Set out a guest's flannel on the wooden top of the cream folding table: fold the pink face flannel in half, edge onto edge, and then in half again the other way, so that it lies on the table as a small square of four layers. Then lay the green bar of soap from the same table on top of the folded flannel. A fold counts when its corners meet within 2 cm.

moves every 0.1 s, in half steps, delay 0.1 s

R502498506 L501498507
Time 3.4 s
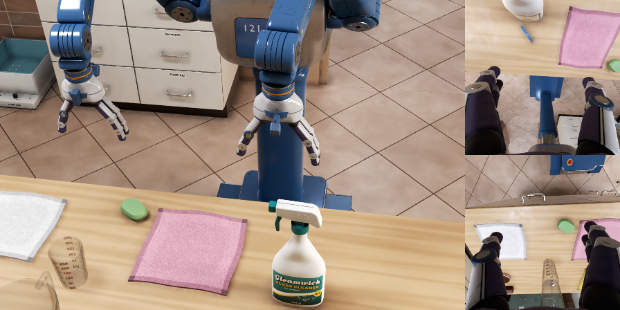C541 R410729543500600499599500483126t500425646i512574647m488574647e421634621 L515712497500600499401500517126t500575645i512426647m488426647e541641579

R498490507 L495490507
R498478507e511496453 L498478507e501522453
R498462507e511478453 L501462507e502502455
R498452507e510466451 L501452507e504492453
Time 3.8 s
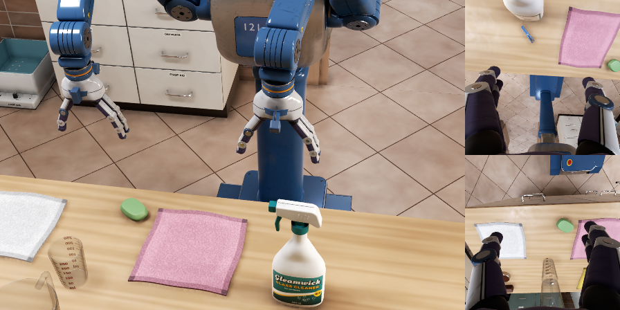C541 R410726543500600500598500483126t500425646i512574647m488574647e422633621 L514708497500600500402500518126t500575645i512426647m488426647e541640579

R499452508e510468451 L502454509e503494452
R499462508e511474450 L501462507e501500453
R498480507e511492450 L499480506e503518452
hold
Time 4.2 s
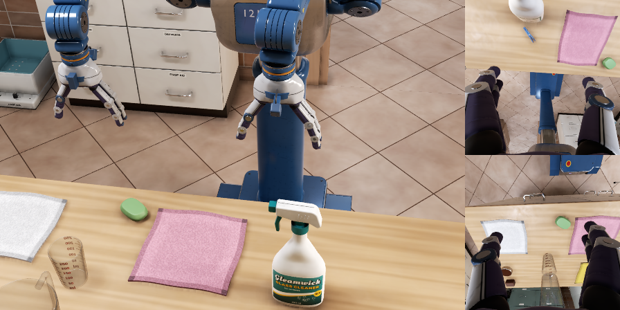C541 R410718543500600499599500483126t500425646i512574647m488574647e421624621 L515700497500600500402500517126t500575645i512426647m488426647e541630579

hold
hold
hold
hold
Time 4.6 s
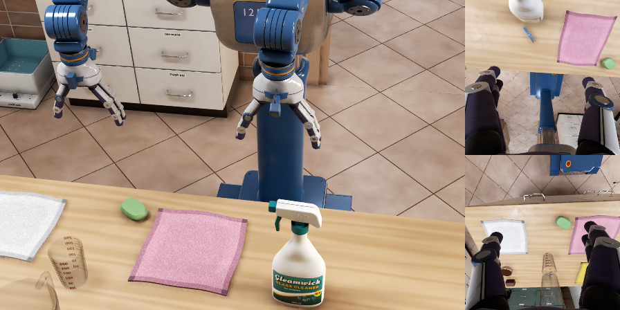C541 R410718543500600500598500483126t500425646i512574647m488574647e421623621 L514700497500600500402500518126t500575645i512426647m488426647e541629579

R497498505498500501500
R492500499497496505500
R484502490493488511500
R478502479488480517500
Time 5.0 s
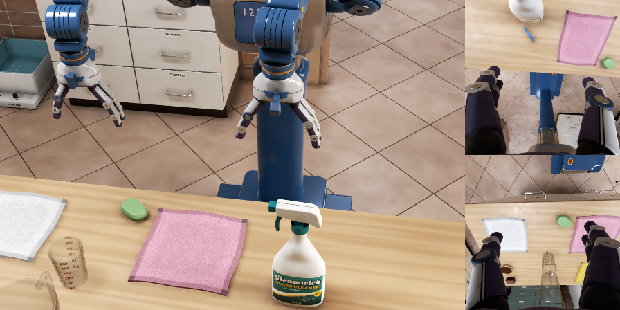C541 R409718542498600498599502485126t500425646i512574647m488574647e421623621 L514700497500600500402500517126t500575645i512426647m488426647e541629579

R472502468483474524500
R469500458480466529500
R468496446478454533500
R472492433474444538500
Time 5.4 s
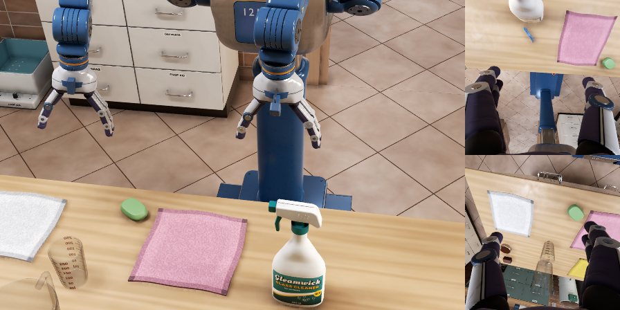C541 R403719533483597484598518505126t500425646i512574647m488574647e423622619 L514700497500600500402500517126t500575645i512426647m488426647e541629579

R483486421472434542500
R501480415472424545500
R527478415472414545500
R557480414472400548500
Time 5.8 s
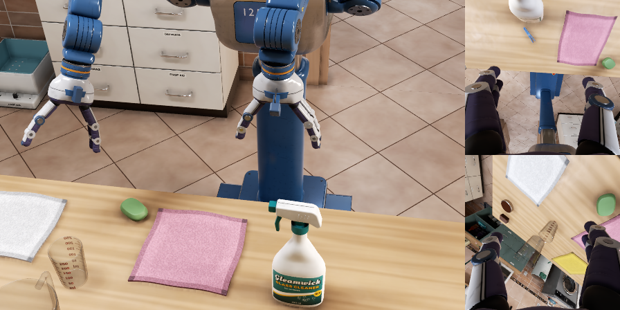C541 R401716515471585455576549543126t500425646i512574647m488574647e427622615 L514700497500600500402500517126t500575645i512426647m488426647e541629579

R586488424477390551500
R594496441487382564500
R580504457497378579500
R566512471501380591500
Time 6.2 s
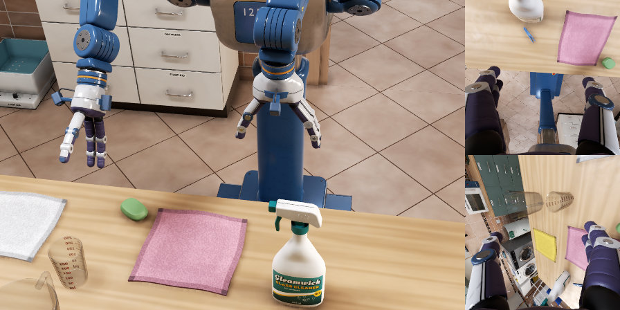C541 R417712497487570429503572570126t500425646i512574647m488574647e433622609 L514700497500600500402500517126t500575645i512426647m488426647e541629579

R562522482505380596500
R561528490505382596500 L499498508
R557536498506382595500
R551542506508384593500
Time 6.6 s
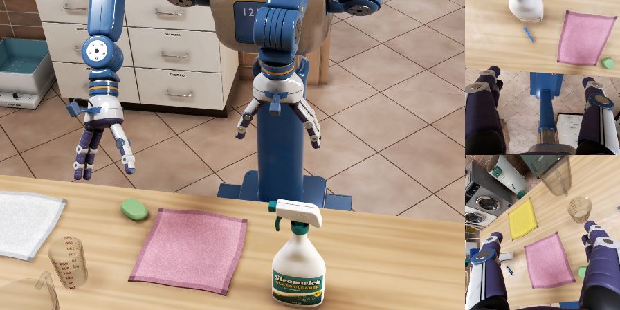C541 R429715492503569428414538534126t500425646i512574647m488574647e438623603 L514700497500600500402500517126t500575645i512426647m488426647e541629579

R541544513508386591500
R532546518510390584500
R522546521512392580500
R511544524513400574500
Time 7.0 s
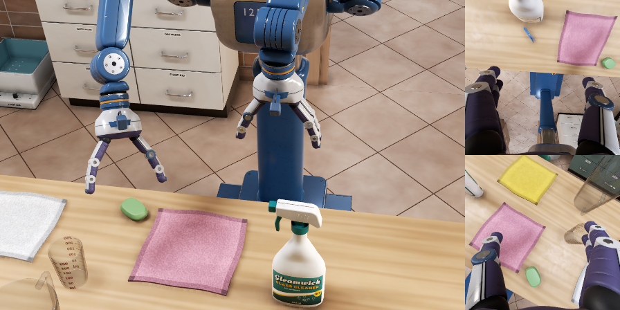C541 R437725494510579440412479457126t500425646i512574647m488574647e443626597 L514700497500600500402500517126t500575645i512426647m488426647e541629579

R504540525513406568500
R500538526516412562500
R494532525516420556500
R490526523516430549500
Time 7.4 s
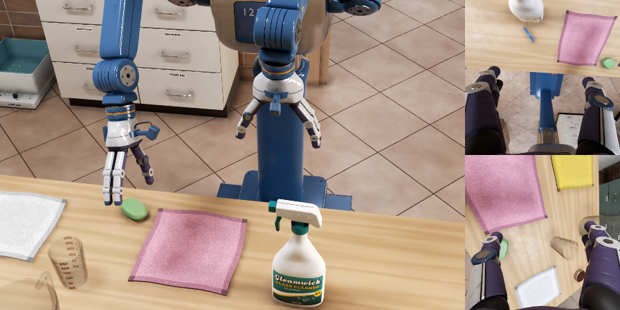C541 R437734498506589454473457414126t500425646i512574647m488574647e446629593 L514700497500600500402500517126t500575645i512426647m488426647e541629579

R488520520515440542500
R487516516515450534500
R487510513511460527500
R490506510508472519500
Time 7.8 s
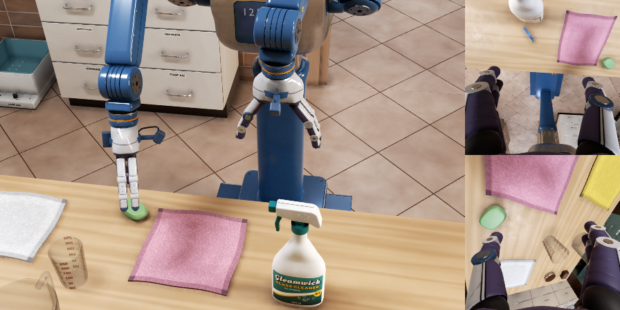C541 R434738502497593464522466409126t500425646i512574647m488574647e449631590 L514700497500600500402500517126t500575645i512426647m488426647e541629579

R496502508504484512500
R499500506
hold
hold
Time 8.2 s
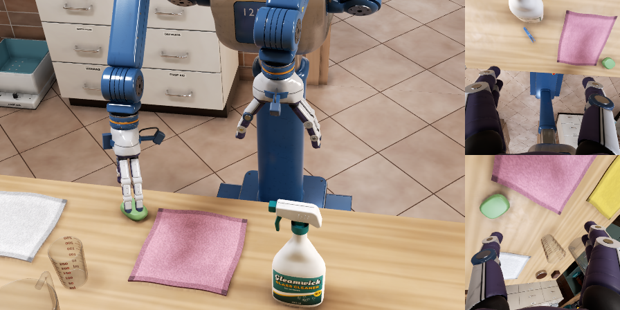C541 R433739502494594467534471411126t500425646i512574647m488574647e450632589 L514700497500600500402500517126t500575645i512426647m488426647e541629579

hold
hold
R499496506
R501496507
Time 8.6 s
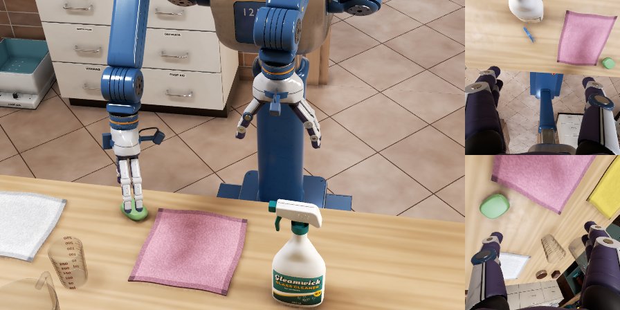C541 R433739502494594467534471411126t500425646i512574647m488574647e450632589 L514700497500600500402500517126t500575645i512426647m488426647e541629579

R501496507
hold
hold
R504502502502502499500t500503500i500497500m500497500 L495510504500510503500t500497500i500504500m500504500
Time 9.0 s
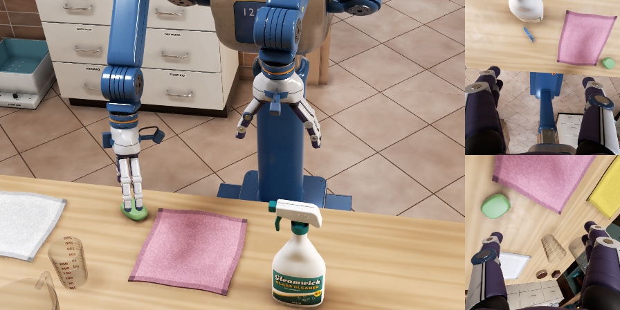C541 R433739503494594467534470411126t500425646i512574647m488574647e450631589 L514700497500600500402500517126t500575645i512426647m488426647e541629579

R506506501503506498500t500512500i500488500m500488500 L488522502499518508500t500488500i500512500m500512500
R509512498506510495500 L480534498499526511500t500488500i500512500m500512500
R513516497508514494500t500510499i500489499m500489499 L478542495497532512500t500489500i500511500m500511500
R515520496508516494500t500507499i500490499m500490499 L474548493497536512500t500493500i500511500m500511500
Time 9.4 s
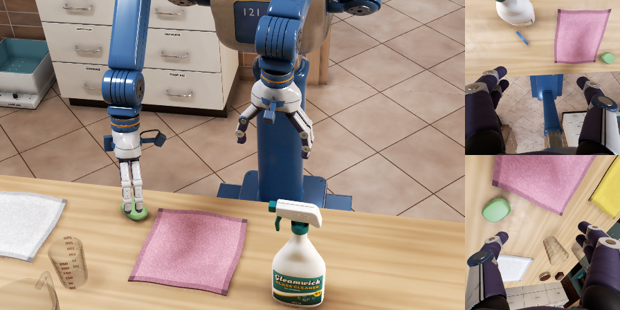C541 R435741502494595470528473408110t500436646i512563647m488563647e451633588 L511705496495600499405495531110t500564646i512437647m488437647e541630578

R513520497508516494500t500506500i500489500m500489500 L473548496497538512500t500494500i500511500m500511500
R512516498508514494500t500506500i500488500m500488500 L473548496497538510500t500495500i500511500m500511500
R510514500508514494500t500506500i500487500m500487500 L472548497496538508500t500494500i500511500m500511500
R512514498505512493500t500507500i500488500m500488500 L470548498494540505500t500493500i500511500m500511500
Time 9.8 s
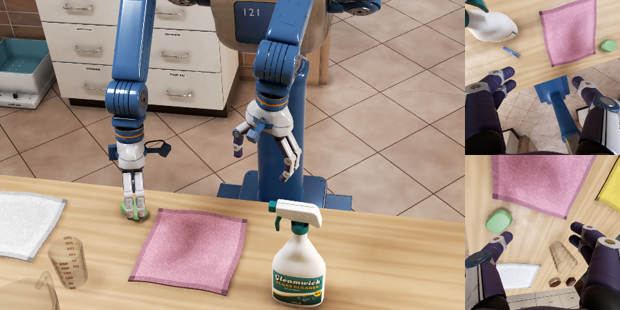C541 R437745501495597476517477404090t500443646i512550647m488550647e452637584 L506716493488599500417490554090t500557646i512450647m488450647e540635573

R512516498505512493500t500508500i500488500m500488500 L470548498494540505500t500492500i500511500m500511500
R510516500506512495500t500509500i500495500m500495500 L473548498492538503500t500491500i500504500m500504500
R509514498506512495500t500509500i500495500m500495500 L473548498492538503500t500491500i500505500m500505500
R510514500506512495500t500509500 L472546500492538503500t500491500i500504500m500504500
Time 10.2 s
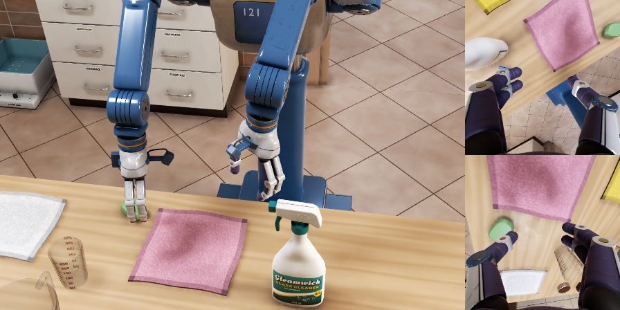C541 R439749500497598481507481402070t500452646i512539647m488539647e453641581 L500726491485599500435491575071t500548646i512459647m488459647e537641569

R510516500506512495500t500504500i500499500m500499500 L472548500494540502500t500491500
R510516500506512495500t500505500i500494500m500494500 L473548501494540502500t500499499i500504499m500504499
R508518501505512493500t500504500i500499500m500499500 L477550503494538502500t500491498i500510498m500510498
R508518501505512493500t500507499i500495499m500495499 L481554508494538499500t500496499i500503499m500503499
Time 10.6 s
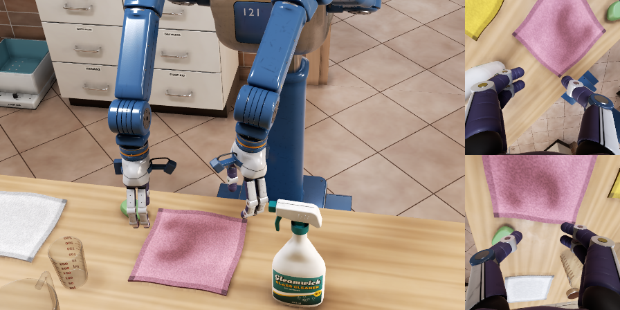C541 R441753499499599486498486401060t500459646i512536647m488536647e453645578 L494736489484599500458493591059t500540646i512464646m488464646e534649565

R508518501506512495500t500503500i500502500m500502500 L485554510494538499500t500489499i500506500m500506500
R508520501506512495500t500501500 L484556512495540497500t500501501i500495501m500495501
R507522502506512495500 L488556514496538495500t500503501
R507522502503512495500 L491560517496540495500
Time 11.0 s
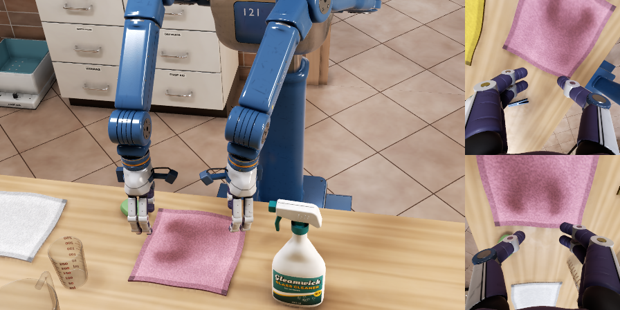C541 R442757498502600490489491401056t500463645i512536646m488536646e453650575 L491748489486599500484498599049t500534645i512467646m488467646e532657562

R507520502505510496500 L494560518496538495500
R507518502505510496500 L495562522498538494500
R505518503505510496500 L499556524498534494500
R504516505503508495500 L503548526499528493500
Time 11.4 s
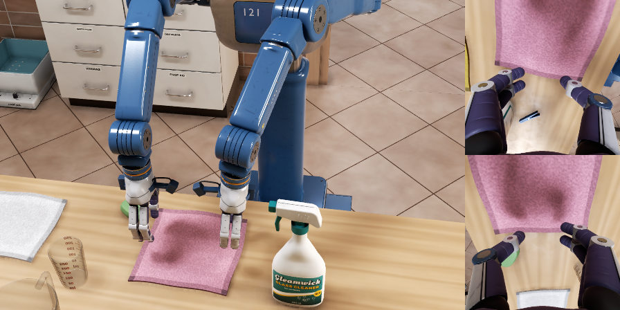C541 R443762498504600494481495402057t500463645i512536647m488536647e453655573 L488759489490599500510501599057t500537646i512464647m488464647e530666560

R504510505502506496500 L504536525501520494500
L507524525
hold
R502498506 L512510528504502499500
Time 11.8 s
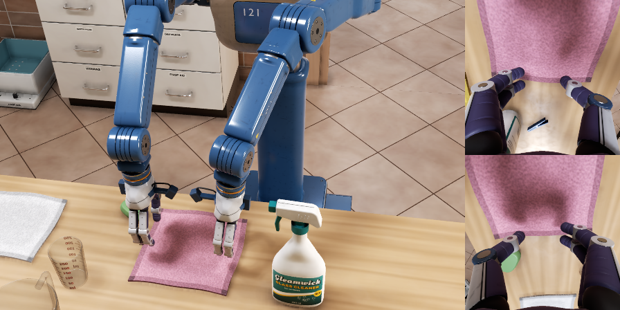C541 R444764498506600495477497403057t500463645i512536647m488536647e452658571 L487764488492600499522503598057t500537646i512464647m488464646e529672559

hold
R501498504 L512510528
hold
R501500504 L514514527
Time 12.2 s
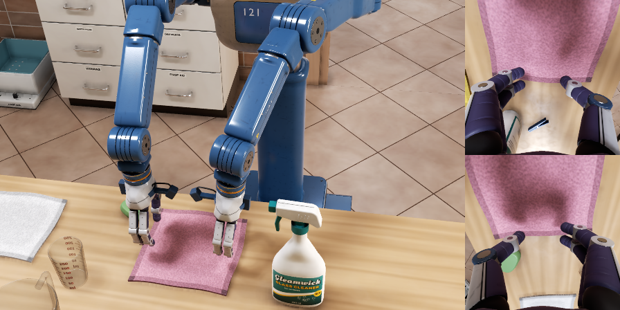C541 R444764498506600495478497403057t500463645i512536647m488536647e452658571 L487764488492600499523503597057t500537646i512464647m488464646e529672559

R501516504500498500500 L514530530
R501532504 L515546532505498496500
R501538504 L515552532
R501536504 L512550531505500496500
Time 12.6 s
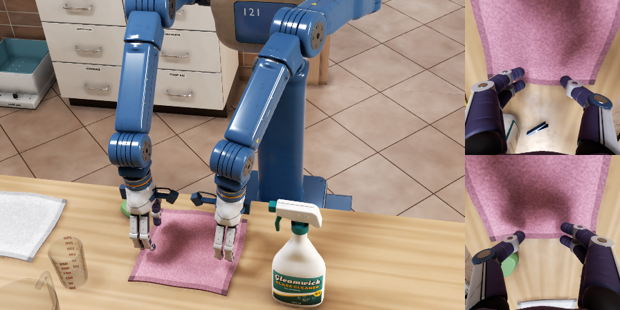C541 R444768498506600496478497402057t500463645i512536647m488536647e451661570 L487768488492600499522503598057t500537646i512464647m488464647e529674558

R502528506500500500500 L515540532
R502518509 L515530532
R502510509 L516524533
L515520532
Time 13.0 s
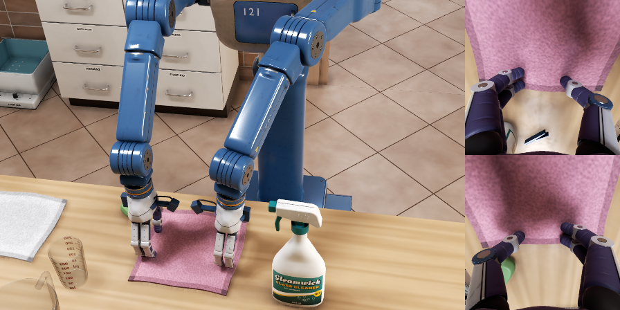C541 R443773497506600495478497402057t500463645i512537647m488537646e451665569 L487773489493600499522503598056t500537645i512463647m488463646e529679557

hold
Rm500499500
Rt500499500 Lt500503500
Rt500499501
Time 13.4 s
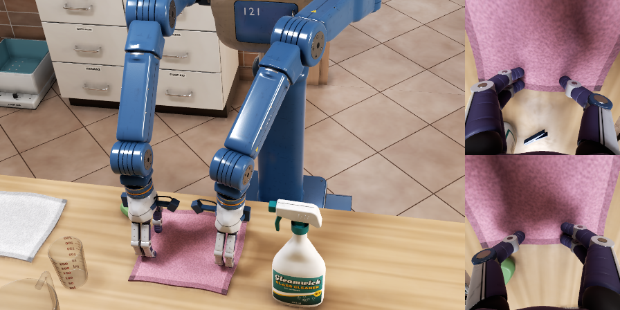C541 R443773497506600495478497402057t500463645i512537647m488537646e451666569 L487773489493600499522503598056t500536645i512463647m488463646e529680557

Rt500504500i500495500m500495500 Lt500496500i500505500m500505500
L515516529t500496501
Rt500505500i500495500 Li500505500
R502506506i500495500m500495500 Lt500496500i500505500m500505500
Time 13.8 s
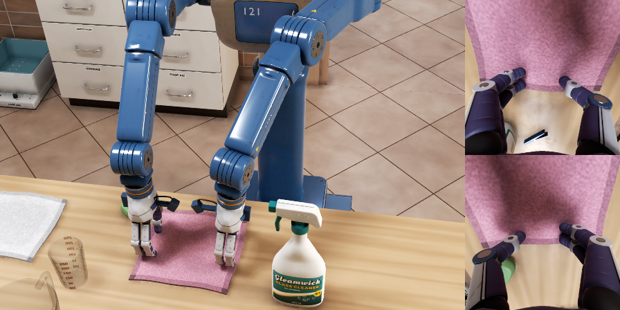C541 R443773497506600495478497402053t500464645i512534647m488535646e451666569 L487773489493600499522503598052t500535645i512466647m488466646e529679557

Rt500505500i500495500 L512516528t500495500i500505500m500505500
R501506507i500495500m500495500 Li500505500
Rt500499500i500495500 Lt500495500i500505500m500505500
R502506509i500495500m500496500 L514514527t500495500i500505500
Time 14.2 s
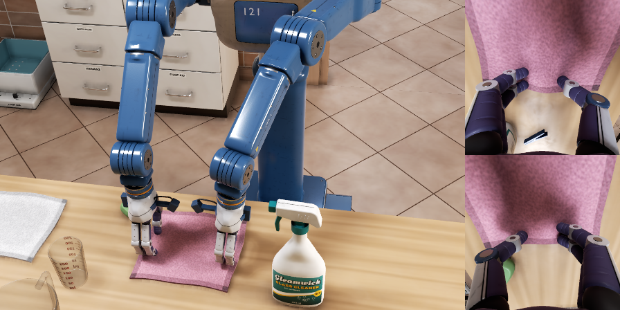C541 R443773497506600495478497402046t500468645i512529647m488531646e451666569 L487773489493600499522503598045t500532645i512470647m488470646e529679557

Ri500495500m500496500 Lt500495500i500505500m500504500
Ri500495500m500496501 Lt500495500i500505500m500504500
Ri500495500m500496501 Lt500495500i500505500m500504500
Ri500494500m500496501 Lt500495500i500506500m500504500
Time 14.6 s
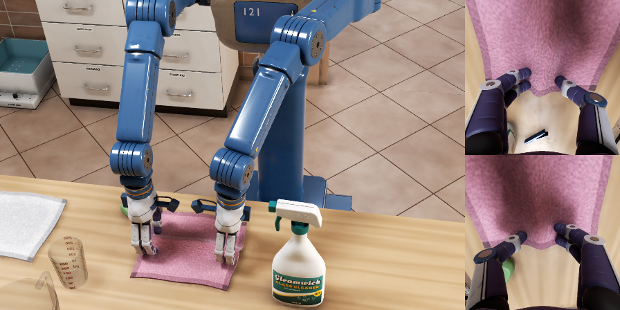C541 R443773497506600495478496402043t500466645i512525647m488528646e451666569 L487773489493600499522503598036t500528645i512475647m488474646e529679557

Ri500494500m500495500 Lt500495500i500506500m500504500
Ri500494500m500494500 L514516530t500495500i500506499m500504500
Ri500494500m500494500 Lt500495500i500506499m500504500
Ri500494500m500494500 L515516532t500495500i500506500m500498501
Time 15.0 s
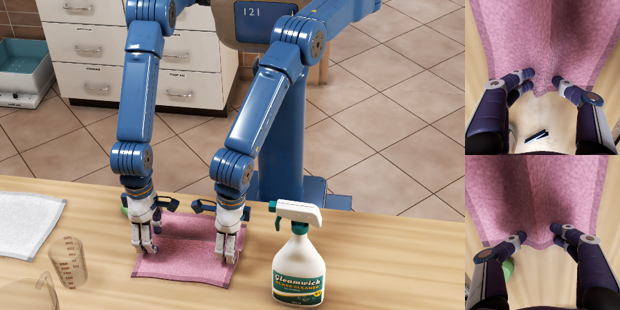C541 R443773497506600495478496402039t500466645i512519647m488525647e451666569 L487773488493600499522503598027t500523645i512480647m488478646e529679557

Ri500494500m500494500 Lt500495500
Ri500494500m500494500 Lt500495500i500505500
Ri500494500m500494500 L515518532t500495500i500506499
Ri500493500m500495500 Lt500495500i500506499m500498500
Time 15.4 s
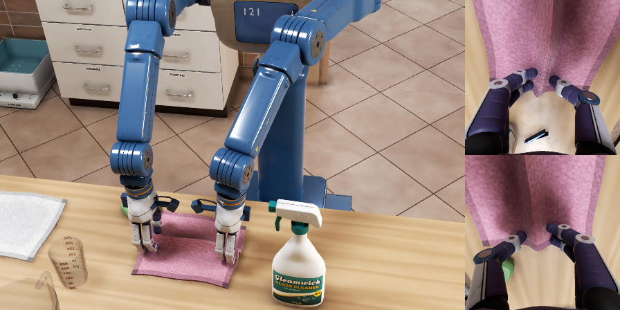C541 R443773497506600495478496402033t500466645i512513647m488519647e451666569 L487773488493600498522503598020t500518645i512485647m488478646e529679557

Ri500493499m500495500 L515516532t500495500i500506500
Ri500493499m500495500 Lt500495500i500505500
Ri500493499m500495500 L515518532t500495500i500506500
Rm500495500 Lt500495500i500507499
